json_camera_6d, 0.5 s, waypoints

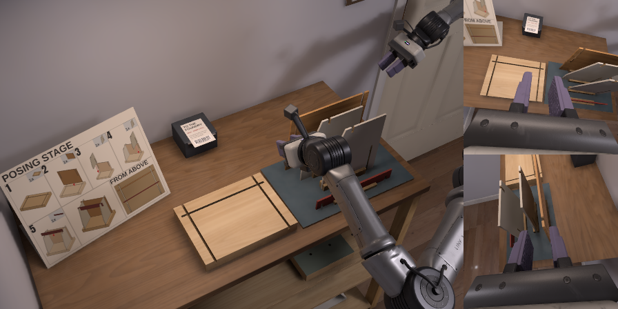R 469 -261 1588, -73 67 17, -45 -65 61, 28. L 136 -21 1257, -38 -13 92, 88 -35 31, 28. Base. Camera 1293, -1 -68 -73
{"right": {"position": [0.469, -0.261, 1.588], "rotation": [-0.519, -0.367, -0.772, -0.452, -0.649, 0.612], "gripper": 0.028}, "left": {"position": [0.136, -0.021, 1.257], "rotation": [-0.276, -0.928, -0.249, 0.883, -0.348, 0.315], "gripper": 0.028}, "base": [0.000, 0.000, 0.000]}

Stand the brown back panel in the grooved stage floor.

{"right": {"position": [0.416, -0.196, 1.627], "rotation": [-0.511, -0.366, -0.778, -0.459, -0.648, 0.607], "gripper": 0.028}, "left": {"position": [0.136, -0.021, 1.257], "rotation": [-0.276, -0.928, -0.249, 0.883, -0.347, 0.315], "gripper": 0.028}, "base": [0.000, 0.000, 0.000]}
